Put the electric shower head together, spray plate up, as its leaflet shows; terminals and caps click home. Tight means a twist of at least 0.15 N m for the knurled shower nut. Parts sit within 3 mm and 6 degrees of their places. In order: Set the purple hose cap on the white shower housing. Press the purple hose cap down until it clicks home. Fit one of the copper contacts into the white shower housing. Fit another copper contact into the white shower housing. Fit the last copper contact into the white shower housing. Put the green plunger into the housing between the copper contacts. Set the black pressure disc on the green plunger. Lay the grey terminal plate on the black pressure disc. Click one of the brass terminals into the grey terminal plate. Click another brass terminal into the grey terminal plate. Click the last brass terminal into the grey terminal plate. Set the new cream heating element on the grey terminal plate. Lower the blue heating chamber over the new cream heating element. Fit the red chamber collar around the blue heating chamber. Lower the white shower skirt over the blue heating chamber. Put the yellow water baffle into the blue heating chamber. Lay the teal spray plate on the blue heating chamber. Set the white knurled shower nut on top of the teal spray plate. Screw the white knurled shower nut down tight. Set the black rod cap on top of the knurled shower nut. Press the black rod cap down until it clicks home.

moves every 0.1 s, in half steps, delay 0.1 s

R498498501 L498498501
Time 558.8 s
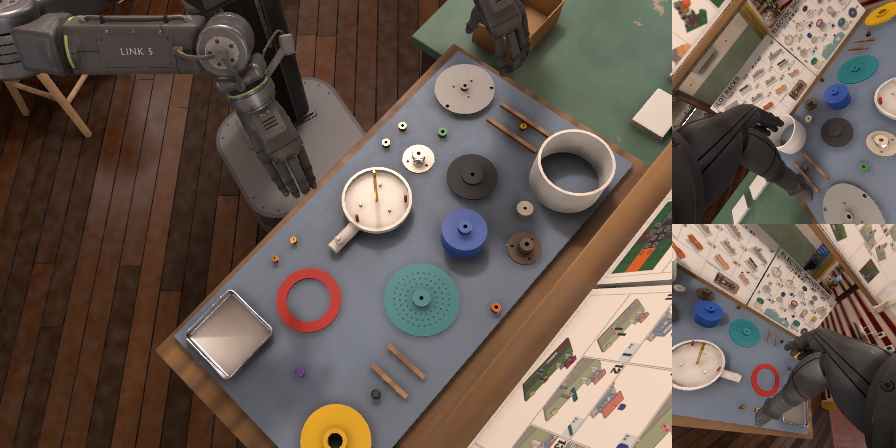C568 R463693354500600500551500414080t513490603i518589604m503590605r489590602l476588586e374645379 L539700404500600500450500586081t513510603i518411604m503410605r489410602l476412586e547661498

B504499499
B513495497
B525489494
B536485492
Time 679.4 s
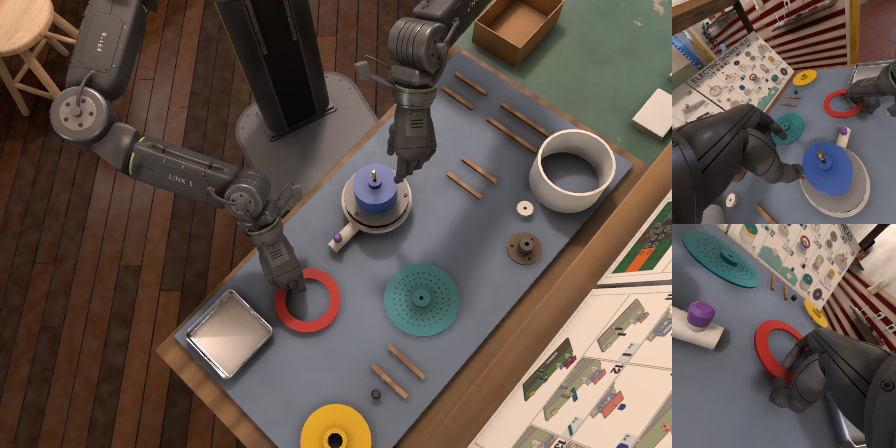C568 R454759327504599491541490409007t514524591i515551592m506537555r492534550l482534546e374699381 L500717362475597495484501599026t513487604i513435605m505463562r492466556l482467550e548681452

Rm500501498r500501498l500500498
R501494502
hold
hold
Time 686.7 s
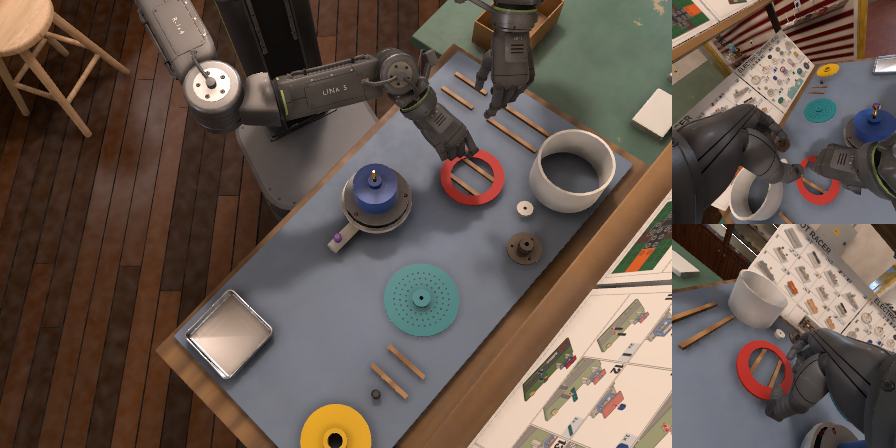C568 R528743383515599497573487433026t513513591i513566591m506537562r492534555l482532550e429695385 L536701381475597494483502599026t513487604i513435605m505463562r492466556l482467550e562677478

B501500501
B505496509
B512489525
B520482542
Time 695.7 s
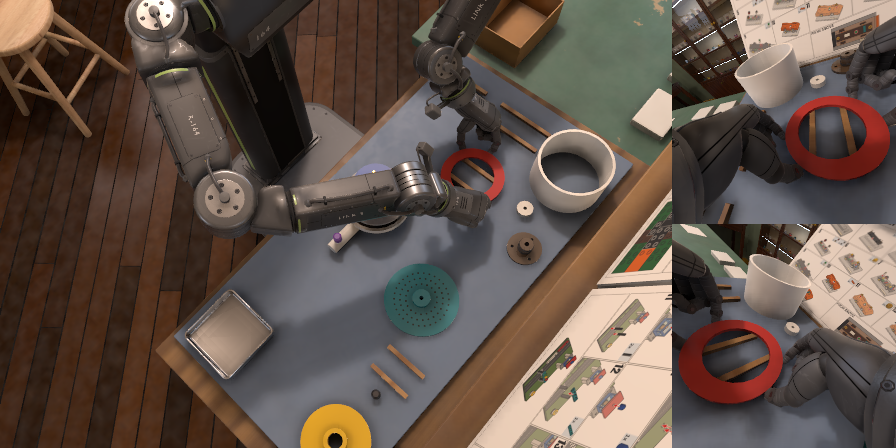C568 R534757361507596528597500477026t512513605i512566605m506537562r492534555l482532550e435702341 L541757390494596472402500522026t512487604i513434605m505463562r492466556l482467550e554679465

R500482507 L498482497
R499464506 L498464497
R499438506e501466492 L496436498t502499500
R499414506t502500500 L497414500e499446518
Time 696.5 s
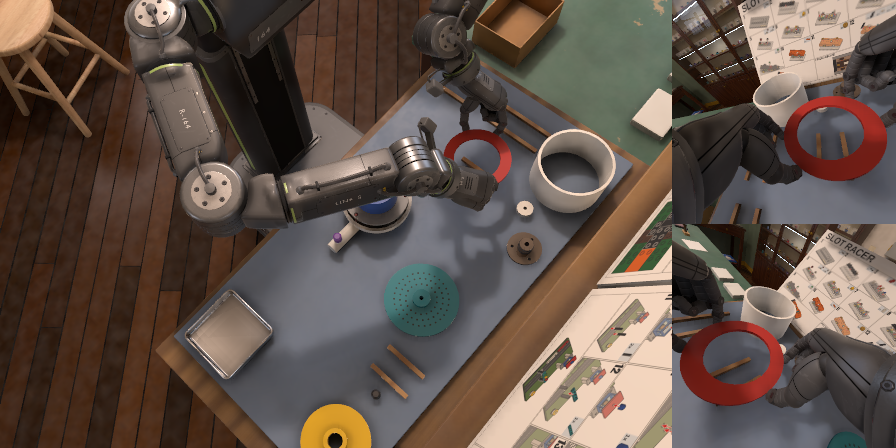C568 R534737361507596528597500477026t511513604i512566605m506537562r492534555l482532550e434692338 L540737390494596472403500522027t511488604i512434605m505463562r492466556l482467550e553667469

R480414503t504500500 L481414494500502500500t504498501e477430502
R470436500500502500500 L473436490500506500500e476442495
R452454496500512500500 L464454485500514500500t504498500e477454490
R434468495500520500500 L453466481500522500500e483470488
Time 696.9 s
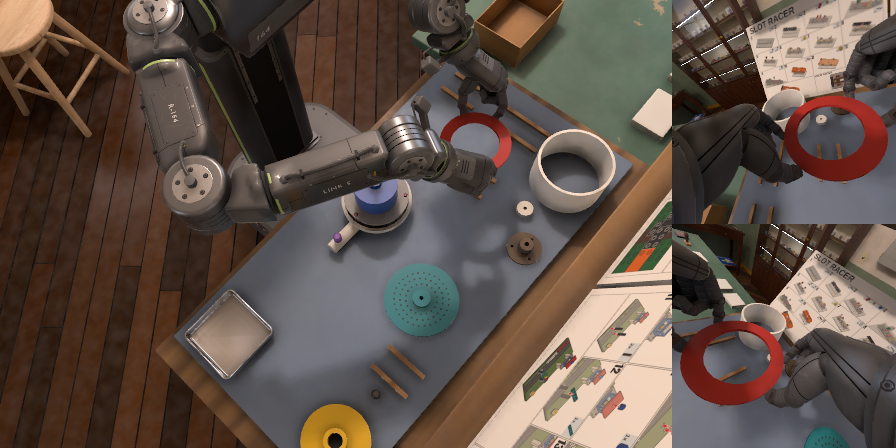C568 R529722360508596528597500475027t512512604i512566605m506537562r492534555l482532550e430684336 L537722388493596472403500525027t511488605i512434605m505463562r492466556l482467550e548652470

R412480493501526502500t504501500 L439478476500528500500t505498500i502502500e487484480
R398488492503530500500i502498500 L425486474498532501500t505498500e486488471
R390494490503532500500t504501500 L417494470498532501500
R386498491500532500500 L413498468498534501500
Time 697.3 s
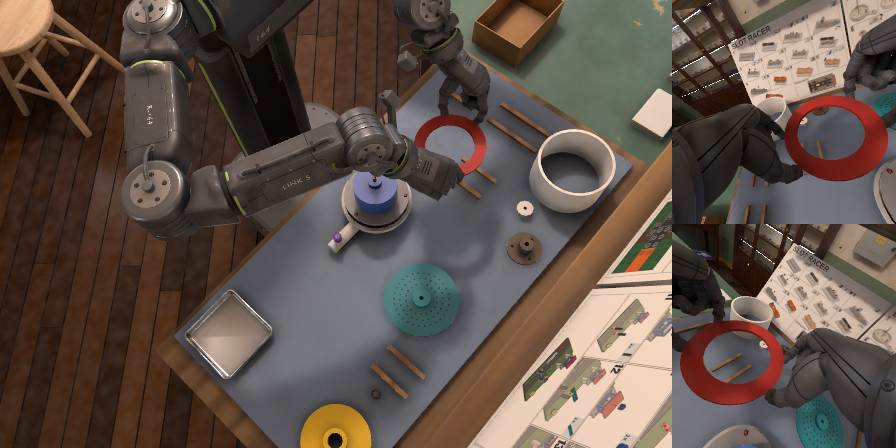C568 R516719357512596527592500460026t512513604i512566605m506537562r492534555l482532550e419682334 L527719385489596474408500539027t512488605i513434605m505463562r492466556l482467550e547650467

R386498491500530500500 L412498466500534500500i502503500
R387500493501530502500 L412498466498534501500
R392502494501530502500 L415502467498532501500t505497500
R401508495501530502500t504502500 L422506469498532501500
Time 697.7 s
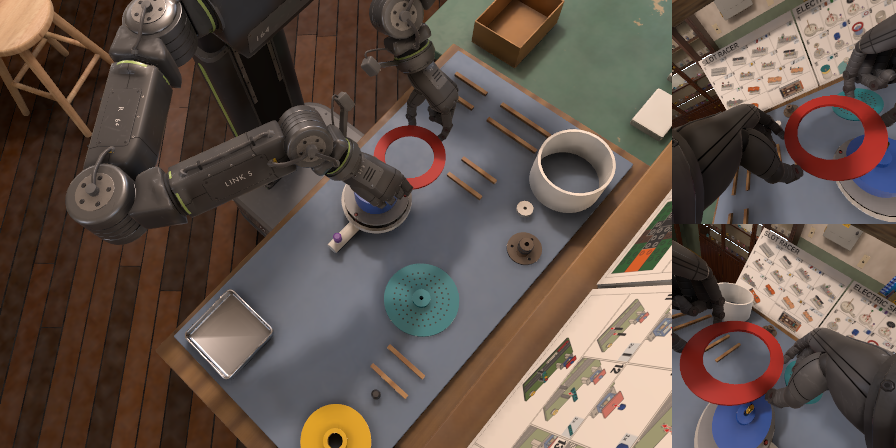C568 R496719354517596524582499443026t512512604i513566605m506537562r492534555l482532550e399682334 L513719379484596477417500556027t512488605i513434605m505463562r492466556l482467550e544650460

R422516499501524502500 L436514475498526501500
R444526502501516502500t505502500 L454524482498520501500
R467544503501508502500 L469544488i501503500
R482560503i502498501 L480560493t505497499
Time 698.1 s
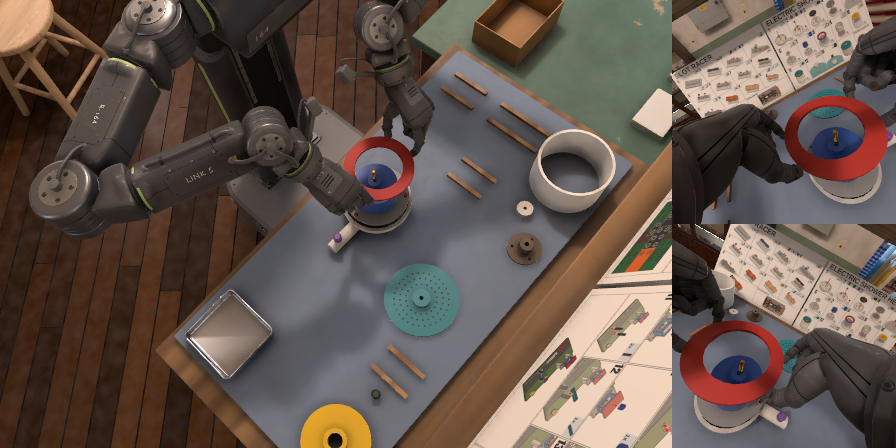C568 R483722353520596521574500433026t512513604i513566605m506537562r492534555l482532550e385683337 L503723375481596479426500567027t512488605i513434605m505463562r492466556l482467550e541652453

R491562504 L488562497
R496552505500500500500 L492552499i502504500
R499532508t505502501i502497500 L494532502
R502516509 Lt505496500
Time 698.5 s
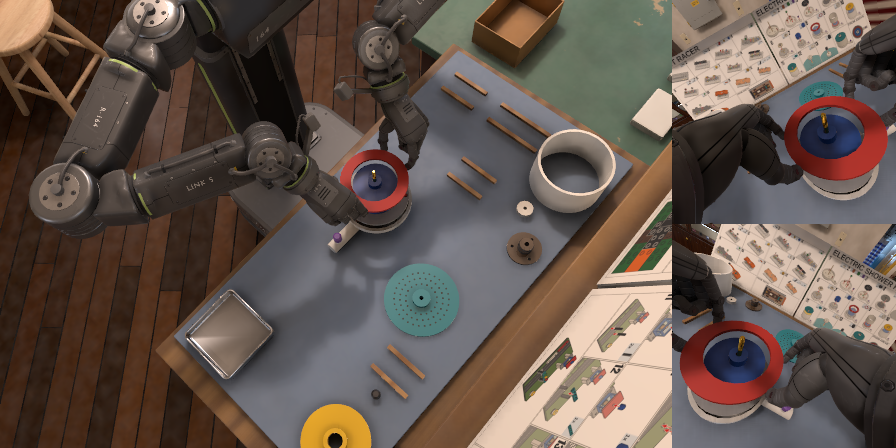C568 R481732352520596521573500432026t512513604i513566606m506537562r492534555l482532550e382687338 L501732374480596479427499568027t513488604i512434605m505463562r492466556l482467550e542659448

hold
hold
Rt505502500
Ri502497499 L496500498
R503504508t505502499 L497506500t505496501
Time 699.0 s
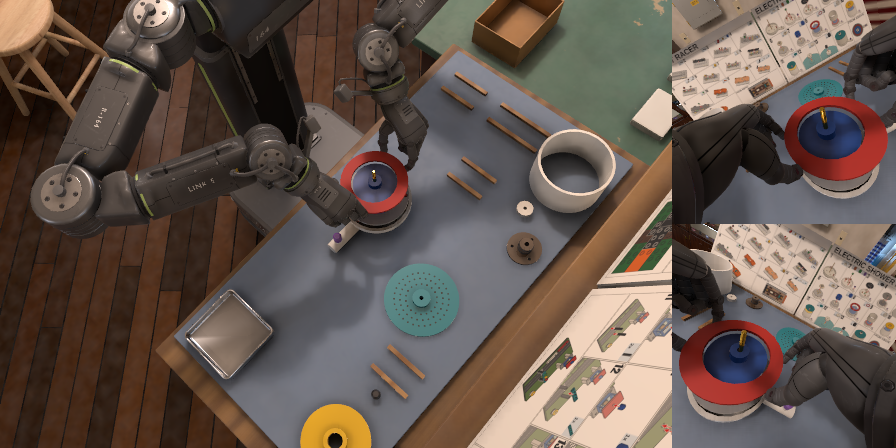C568 R481734352520596521573500432026t512513605i513566606m506537562r492534555l482532550e382687338 L501734374480596479427500568026t513487604i513434605m505463562r492466556l482467550e542660448

R506510508 L498510501
R506516508i501497500 L498516501
R503520508 L498520501
R503532508 L496532501e498520487
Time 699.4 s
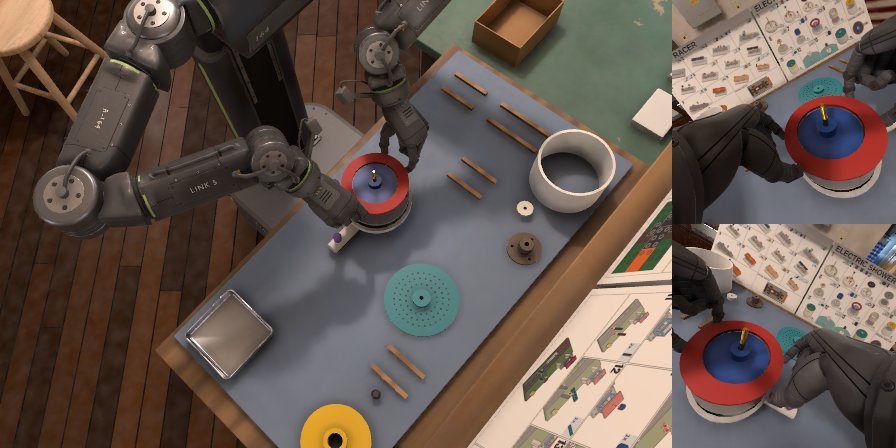C568 R482736352520596521573500432026t512513604i513566605m506537562r492534555l482532550e383688338 L502736374480596479427500568026t512487605i513434605m505463562r492466556l482467550e542661448

R502544506e509510498 L496544501e494526482
R502546506 L496546501t505495499e497530482
R502542506 L497540500i501504500
R502532509 L497532500
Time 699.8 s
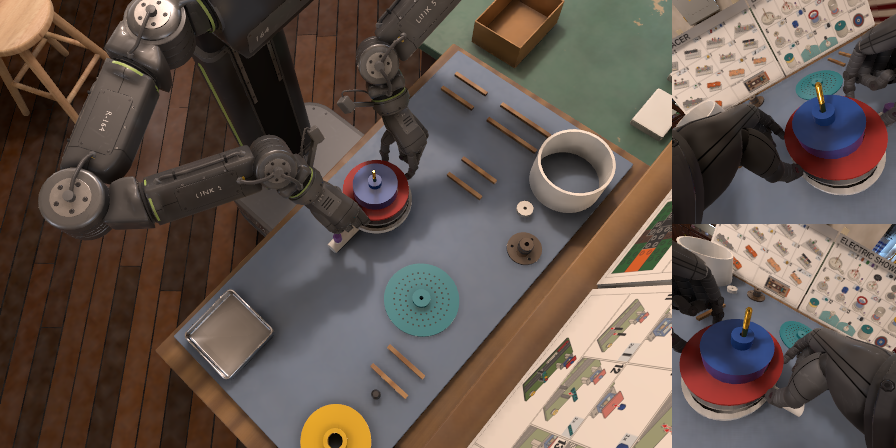C568 R482743352520596521573500432026t513513604i512566605m506537562r492534555l482532550e384690338 L501744374480596479427500568026t512487605i513434605m505463562r492466556l482467550e542666445

R502524509 L496524501
hold
Lt506496500
hold
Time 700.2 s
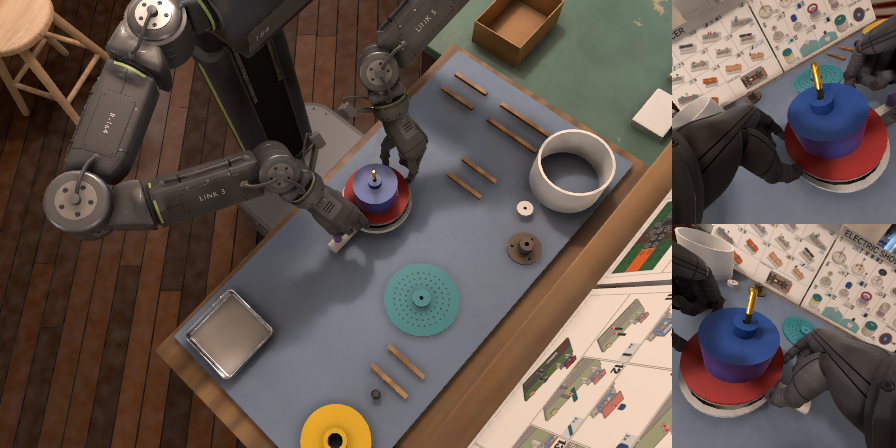C568 R481747352520596521573500432026t513513604i512566605m506537562r492534555l482532550e384691338 L501747374480596479427500568026t512487604i512434605m505463562r492466556l482467550e542669444

Rt505503501 Li502505500
L497500500
R502500506t505499501i502500501 Lt506499500i502502500
R498498501t505498500i502502501 L501498504t506501500i502500500
R495498496t505497500 L504498509t506502500
R491496494t504497500i502502500 L508498514i501499500
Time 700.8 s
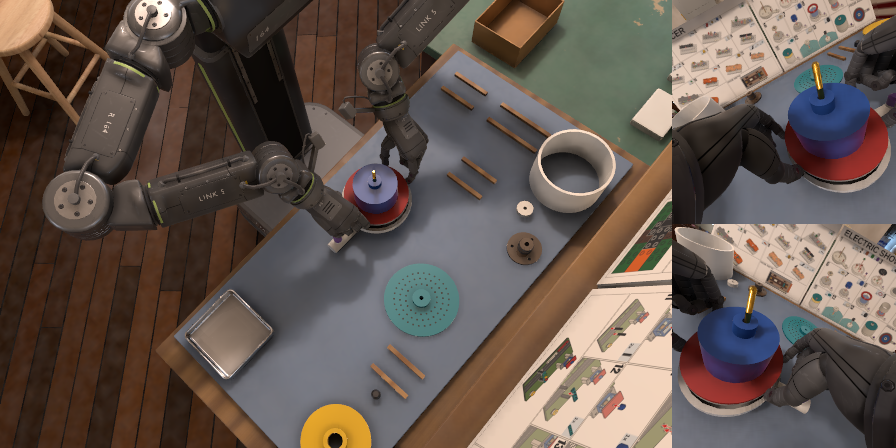C568 R481747352520596521573500432027t514512605i513567606m506537562r492534555l482532550e384691338 L502747375480596479427500568027t514488605i513434605m505463562r492466556l482467550e543669445

R490494493t503497500 L511494514t503502500
R491480494t500498499i499502499 L510480513t500502500i499498500
R496462498t497499499 L510466507t496502500i499498500
R503434500t496500500i498501500 L524462505t496501500i499498500e505466524
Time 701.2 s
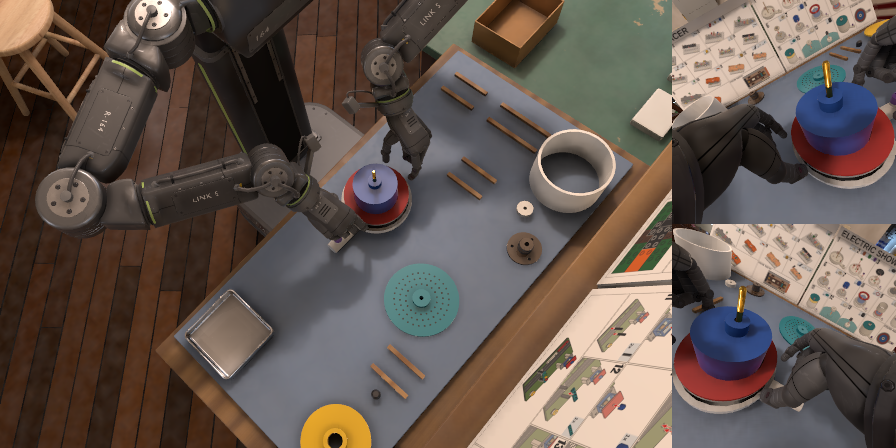C568 R480745351520596522573500432031t517509605i514569605m506537562r492534555l482532550e381690338 L503745376480596479427500568030t517490605i514432605m505463562r492466556l482467550e544668447

R511416502i499500500 L542466506500502500500t496501500
R528420504t498500500 L573474507500504500500
R549436505500502500500 L600480510500504500500t499500500
R578462504500504500500 L621486511500504500500e532488579
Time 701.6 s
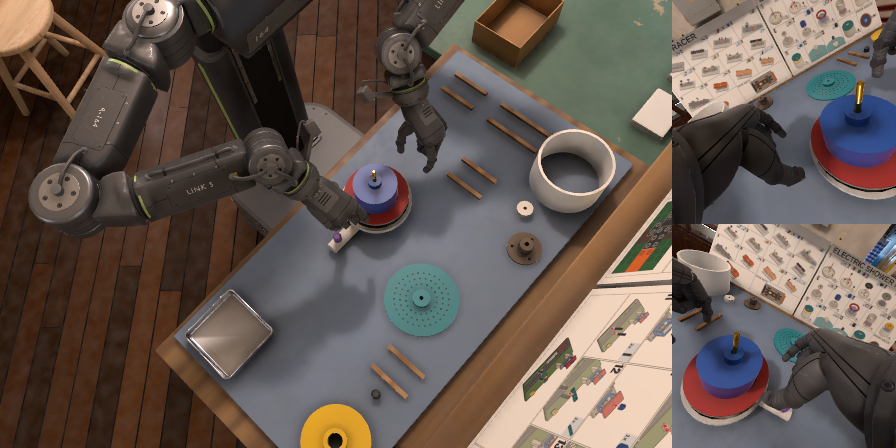C568 R484731351520596522573500432032t513509604i513569605m506537562r492534555l482532550e385686337 L514739377479596479428500569032t513491605i513431605m505463562r492466556l482467550e548663457

R601484504500506500500 L631486511499506498500e525490574
R618500504500506500500 L634486512499506498500e525502574
R624508504499506498500 L634486512499506498500e525514574
R629512505499506498500e636506498 L632486513500504500500e523526568
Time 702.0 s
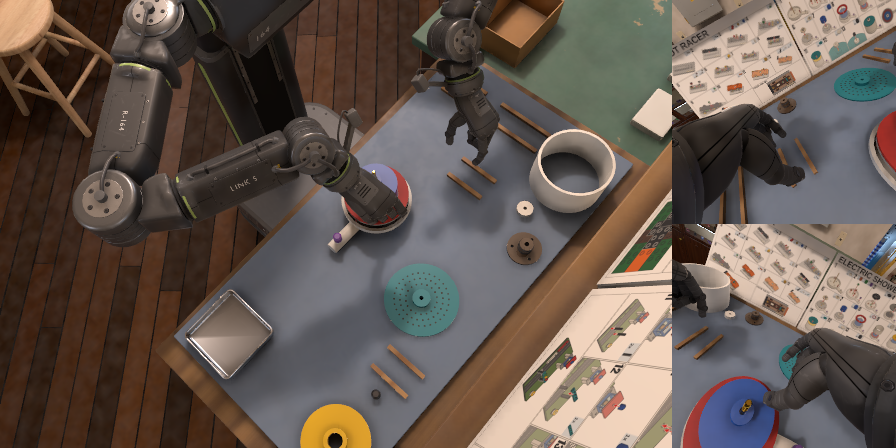C568 R503729351520596521571501429032t513509604i513569605m506537562r492534555l482532550e405687333 L537737379479596480431500572032t513491605i513431605m505463562r492466556l482467550e552662470

R629514505499506498500e635506506 L634488514500504500500e518528554
R631514504499508498500 L634486512500506500500e515532544
R629516505499508498500 L634486512499506498500
R628516504499508498500 L634486512499506498500
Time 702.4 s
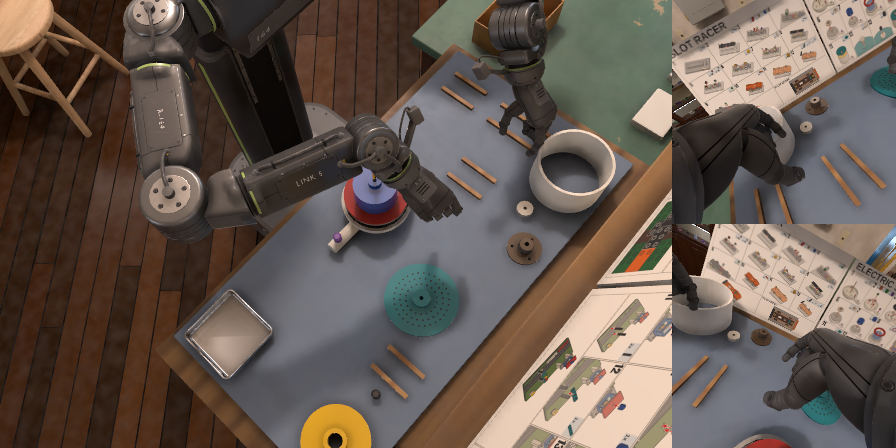C568 R526732352521596521568501427032t513509604i513569605m506537562r492534555l482532550e428687336 L561735381478596481433499574032t513491605i513431605m505463562r492466556l482467550e555667479

R628516504499506498500 L631486511499506498500
R628516504499506498500 L628488511
R627516509499506498500 L620490510499504498500
R620520520498506497500 L600500510499504498500
